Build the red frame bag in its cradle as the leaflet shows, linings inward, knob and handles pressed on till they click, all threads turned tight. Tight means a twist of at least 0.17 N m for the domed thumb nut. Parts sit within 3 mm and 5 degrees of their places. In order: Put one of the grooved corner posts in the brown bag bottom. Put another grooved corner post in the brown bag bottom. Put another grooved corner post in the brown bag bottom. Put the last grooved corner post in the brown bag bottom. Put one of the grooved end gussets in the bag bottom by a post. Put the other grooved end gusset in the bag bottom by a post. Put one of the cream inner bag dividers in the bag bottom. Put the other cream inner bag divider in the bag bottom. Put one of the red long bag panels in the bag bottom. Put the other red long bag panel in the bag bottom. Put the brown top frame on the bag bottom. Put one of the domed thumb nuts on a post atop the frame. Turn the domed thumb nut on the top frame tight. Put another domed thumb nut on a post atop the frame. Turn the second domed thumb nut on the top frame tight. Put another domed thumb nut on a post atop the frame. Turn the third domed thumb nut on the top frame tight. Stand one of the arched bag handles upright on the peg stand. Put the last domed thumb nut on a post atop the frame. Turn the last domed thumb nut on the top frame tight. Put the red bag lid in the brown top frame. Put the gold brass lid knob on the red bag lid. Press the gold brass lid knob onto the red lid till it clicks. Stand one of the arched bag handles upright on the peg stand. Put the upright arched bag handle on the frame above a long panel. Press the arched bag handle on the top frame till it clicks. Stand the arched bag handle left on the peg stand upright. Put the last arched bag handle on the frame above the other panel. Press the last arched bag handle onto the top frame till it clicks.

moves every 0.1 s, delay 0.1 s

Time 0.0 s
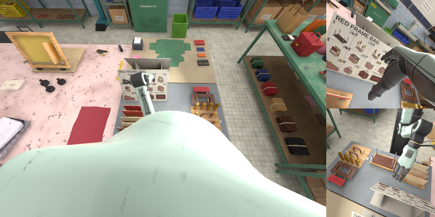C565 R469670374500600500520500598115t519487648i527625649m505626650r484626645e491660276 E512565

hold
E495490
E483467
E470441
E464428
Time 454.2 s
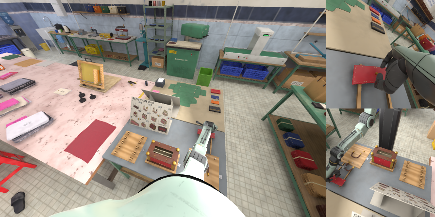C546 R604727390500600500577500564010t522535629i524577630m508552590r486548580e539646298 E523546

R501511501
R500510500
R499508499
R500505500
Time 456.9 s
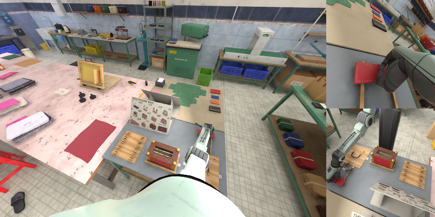C546 R605733390501600500577500564000t522544628i525565631m508552582r487548573e541643300 E523546

R500499500m500500496r500501497
R500495500
R500489500m500500497r500501497
R498482500m500501498
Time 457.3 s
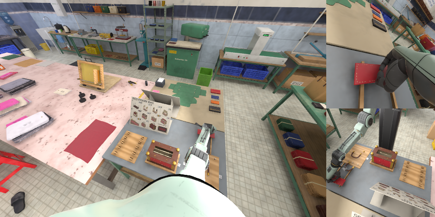C546 R605731390501600500577500564000t522543628i525565631m508552578r486550570e540644299 E523546

R494477498
R485477495m500501499r500501499
R477479492
R472481491
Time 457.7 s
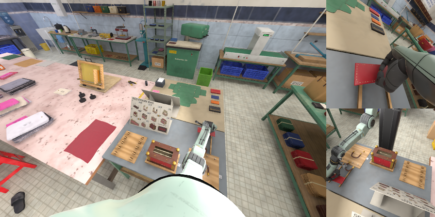C546 R600722389501600500577499564000t522543628i525565631m508554576r486551568e533652292 E523546

R465480489
R459480487
R454481484
R451481483
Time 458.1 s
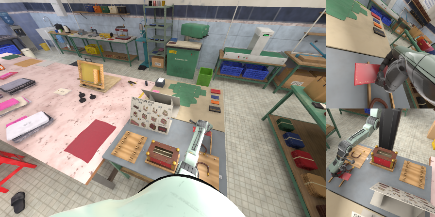C546 R584713384501600501577499564000t522543628i525565631m508554576r486551568e523660282 E523546

R450481480
R450482478
R450483476
R451484474
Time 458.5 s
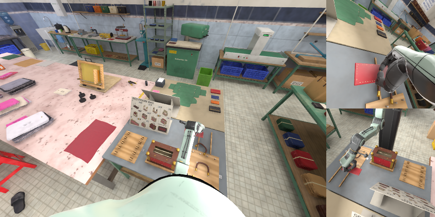C546 R562704375501600501577498564000t522543628i525565631m508554576r486551568e512666270 E523546

R452485472
R453485471
R454485470
R454486469
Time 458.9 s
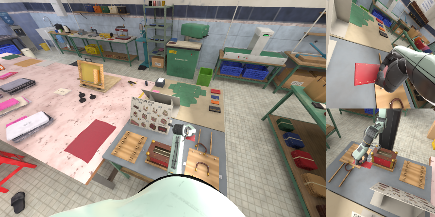C546 R541697362501600501577498564000t522543628i525565631m508554576r486551568e505669257 E523546

R454486468
R455486467
R455487466
R455488467
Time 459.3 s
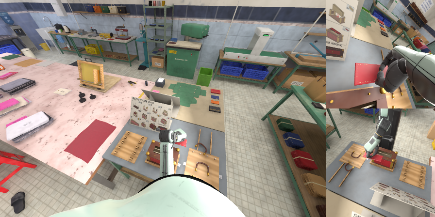C546 R520691348501600501577498564000t522543628i525565631m508554576r486551568e503670245 E523546

R456492468
R459497470
R470507478
R484517489
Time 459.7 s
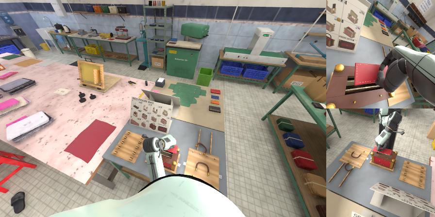C546 R502688335502600501577498564000t522543628i525565631m508554576r486551568e505670238 E523546

R495519497
R499515500
R500509500
hold
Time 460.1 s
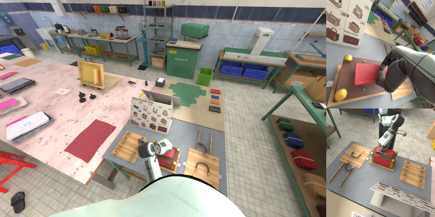C546 R499695333501600500577499564000t522543628i525565631m508554576r486551568e506670235 E523546

hold
hold
hold
hold
hold
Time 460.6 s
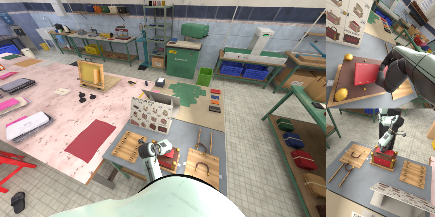C546 R500695333501600500577500564000t522543628i525565631m508554576r486551568e506670235 E523546

R500500500
R500501500499501499500
R500501501499501498500
R500501501500501498500
R501502500500501498500
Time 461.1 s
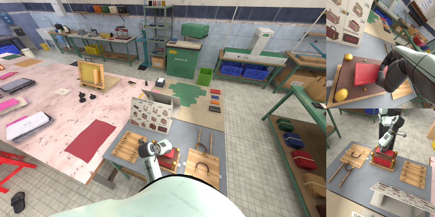C546 R500696333502600499578499563000t522543628i525565631m508554576r486551568e506670236 E523546

R501502500499502499500
R500501501499502499500
hold
R500501501500501498500
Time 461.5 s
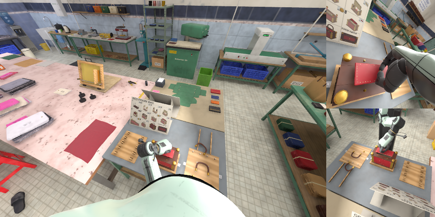C546 R500697333504600498579498561000t522543628i525565631m508554576r486551568e505670237 E523546

hold
R500501500499501499500
R501501500499502499500
R500501501500501499500
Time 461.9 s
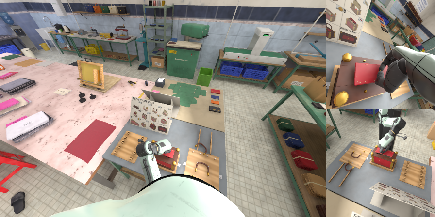C546 R500697333506600497580496560000t522543628i525565631m508554576r486551568e505670238 E523546

hold
hold
hold
R501499499500500499500
R502500499499501498500
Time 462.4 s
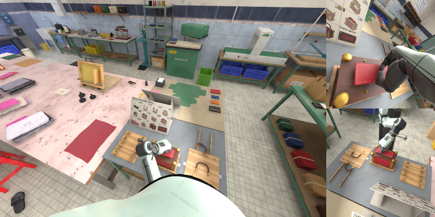C546 R500697333507600498580496559000t522543628i525565631m508554576r486551568e505670238 E523546

R501505499
R500509500
R500509500
R500507500
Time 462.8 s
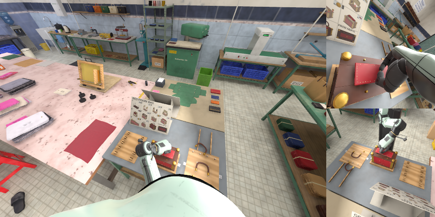C546 R501700333509600496581495559000t522543628i525565631m508554576r486551568e505670238 E523546

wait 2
Rt502504499i501496498
Rt500501499i500499499
R500500500t500499500i500501500
R500499500
Rt500499500i500501500
R500498500t500499500i500501500
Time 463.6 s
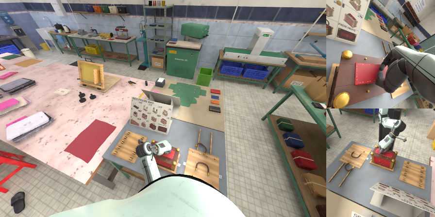C546 R501701333509600497581495559000t522542628i525566631m508554576r486551568e505670238 E523546

Rt500497500i499503500
Rt500493500i499508500m500499504r500499503
Ri499509500m500499508r500498507
Rt500496501m500498509r500497508
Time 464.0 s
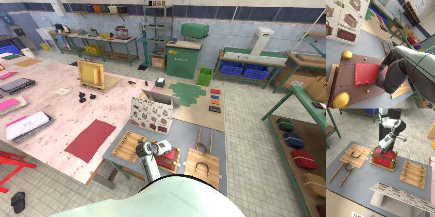C546 R501700333509600497581495559005t522538628i524571631m508553578r486551569e505670238 E523546

R500499500t500500501m500500507r500498508
R500490500t500498500i499504500m500500506
R501481500500499500500t500497500i499504500r500500503
R508474499500495500500r500500502
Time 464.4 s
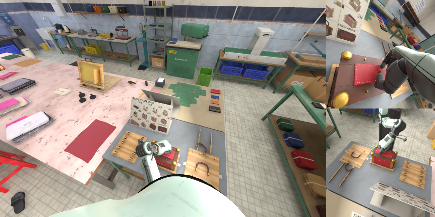C546 R501697333509600497581495559011t522535629i523578631m508552588r487548578e505670239 E523546

R516472499500490501500
R523481499500486501500
R528491499500484501500
R529495498501483501500
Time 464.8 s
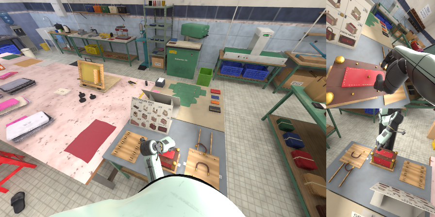C546 R508688333508600498570496572014t522533629i523580631m508552589r487548580e505670234 E523546

R527497498501483501500
R525500497500484501500
R524501496500485500500
R524502496501486500500
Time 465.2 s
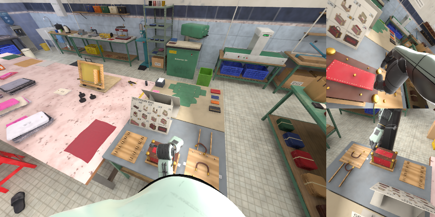C546 R520687332506600499549498587014t522533629i523580631m508552589r487548580e502669227 E523546

R524503493501486501500
R523504490500485501500
R522505489500485500500
R521506489500485500500
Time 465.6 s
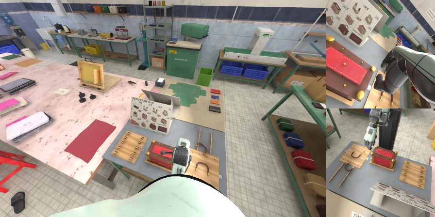C546 R530688328504600501528498596014t522533629i523580631m508552589r487548580e496669225 E523546

R521507486500485501500
R521508483499485501500
R521509482499485500500
R521510480499484500500
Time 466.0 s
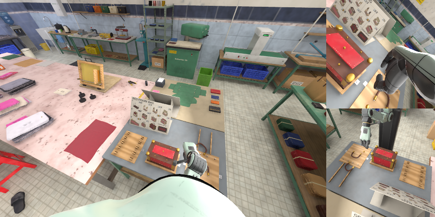C546 R540692322503600502505498600014t522533629i523580631m508552589r487548580e492669229 E523546

R521512477499483501500
R521515474499482501500
R522520473498482501500
R521532473497482500500
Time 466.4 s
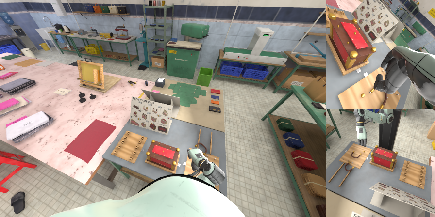C546 R549698311501600502478498598014t522533629i523580631m508552589r487548580e494670236 E523546

R519543477498484500500
R512550485498490500500
R506549492498495500500
R502540496
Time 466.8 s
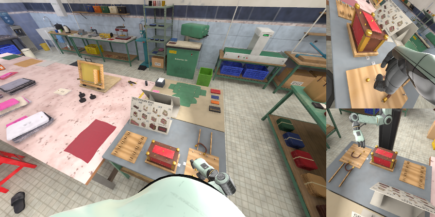C546 R555717303500600501459499591014t522533629i523580631m508552589r487548580e496670239 E523546

R500529499
R499519500
R500512500
hold
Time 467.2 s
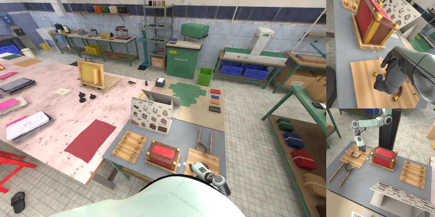C546 R556729302500600500459500591014t522533629i523580631m508552589r487548580e496670238 E523546

hold
hold
hold
hold
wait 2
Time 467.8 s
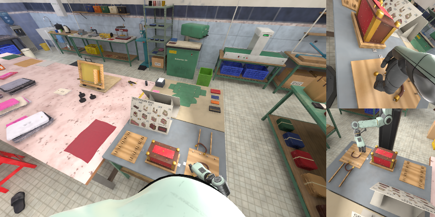C546 R556729302500600500459500591014t522533629i523580631m508552589r487548580e496670238 E523546

R499505500500499500500
R499509500
R500511500
R500512500
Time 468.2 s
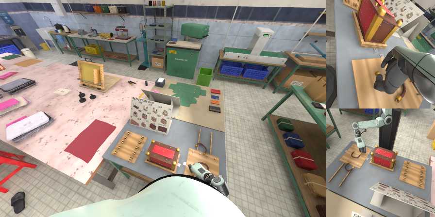C546 R556733302500600500458500591014t522533629i523580631m508552589r487548580e496670239 E523546

R500511500
R500509500
R500505500
R500503500
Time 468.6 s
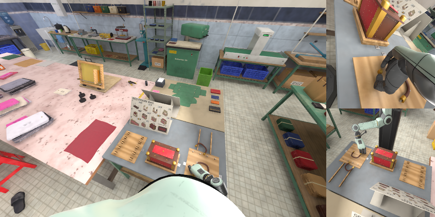C546 R556737302500600500458500591014t522533629i523580631m508552589r487548580e496670239 E523546

hold
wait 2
Rt500504500i500496500
Rt500505500i501495500
Ri501495500
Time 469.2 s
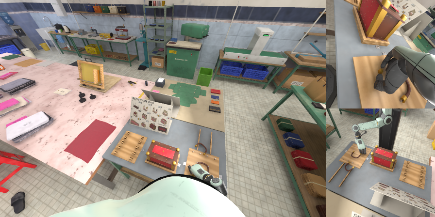C546 R556737302500600500458500591010t522535629i523577631m508552589r487548580e496670239 E523546

Ri501495500
Rt500501500i500495500
Rt500501500i500495500
Rt500502500i500495500
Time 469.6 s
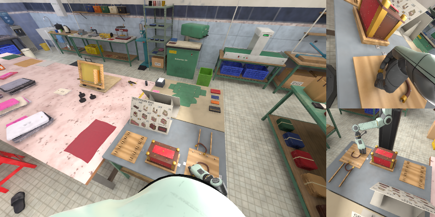C546 R556737302500600500458500591005t522538629i524571631m508552589r487548580e496670239 E523546

Rt500503500i501495500
Rt500500499i500499499
Rt501502498i501497498m500500498r500501498
Rt501504497i501495497m500500496r500500496
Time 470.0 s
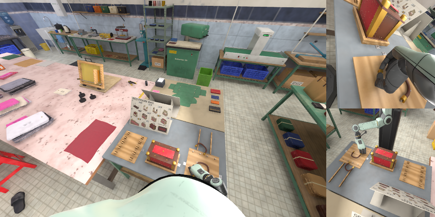C546 R556737302500600500458500591004t522538629i524570631m508552589r486548579e496670239 E523546

Rt501505497i501495497
Rt500506498i501494498m500500496r500500496
Rt500506498m500500496r500500497
Rm500500496r500500497
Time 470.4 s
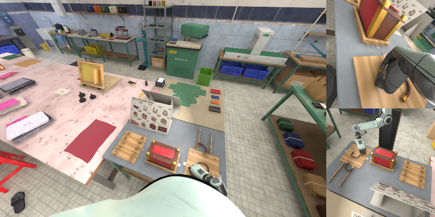C546 R556737302500600500458500591002t522539628i525569631m508552584r486549574e496670239 E523546

Ri501494497m500500496r500501497
Rm500500496r500501497
R500496500
R500490500t501506498m500500497r500501497
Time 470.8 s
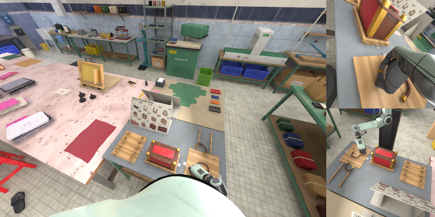C546 R556736302500600500458500591002t522539628i525568631m508552579r486549571e496670239 E523546

R499482500
R499471501m500501498r500501498
R495461503500499500500r500501498
R487453507500498500500
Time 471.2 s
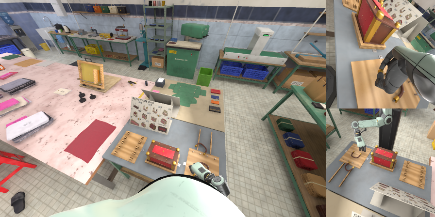C546 R555724303501600500458500591003t522539628i525568631m508553576r486551568e495670238 E523546

R477453513500497501500
R467457518500495501500
R460464522500494501500
R456470525500494501500
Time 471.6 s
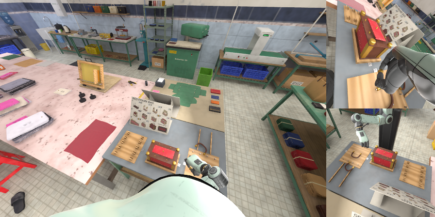C546 R541705310501600500452501588003t522539628i525568631m508553576r486551567e494670235 E523546

R454475526500494501500
R454478526500494501500
R454479526501494502500
R454480526501494502500
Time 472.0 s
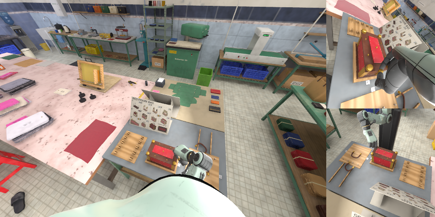C546 R521694321502600499444502583003t522539628i525568631m508553576r486551567e498670234 E523546

R454482526501494502500
R454487526501494502500
R460495523501494501500
R475508514
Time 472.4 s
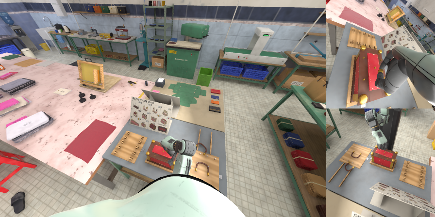C546 R502689332502600499437502578003t522539628i525568631m508553576r486551567e502670239 E523546

R489517506
R496517502501499502500
R499512500
hold
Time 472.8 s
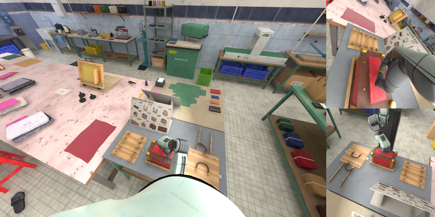C546 R499695334500600500436500577003t522539628i525568631m508553576r486551567e502670238 E523546

R500502500
hold
hold
hold
hold
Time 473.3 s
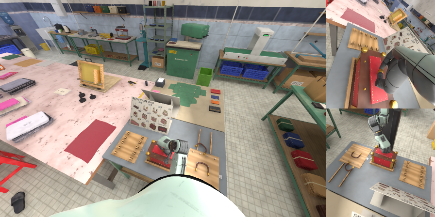C546 R499696334500600500436500577003t522539628i525568631m508553576r486551567e502670237 E523546

hold
Rt502505499m500501499r500501500
hold
R501502502
R502506504
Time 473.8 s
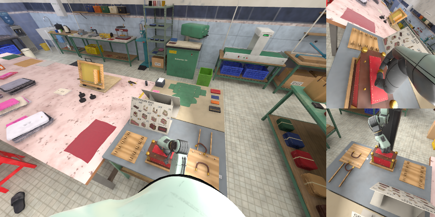C546 R500696334500600500436500577004t523539629i525568631m508554575r486552567e502670237 E523546

R502509504
R501509502
R500509500
R500508499
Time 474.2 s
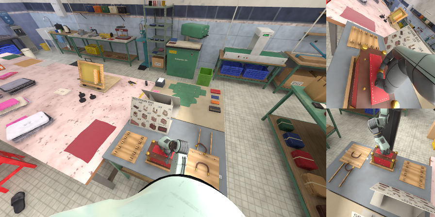C546 R500700335500600500436500577004t523539629i525568631m508554575r486552567e502670237 E523546

R500505500
hold
hold
R501500500t500504499i500497498
